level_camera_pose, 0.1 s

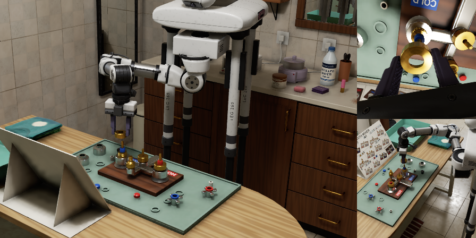R -195 762 1795, -2 100 -3, 98 2 -19, 44. Base. Camera 935, 1 36 93, 100 -3 0
R451690699498600497598502481044 B500500500

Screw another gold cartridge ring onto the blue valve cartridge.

R453693699498600497599502490032
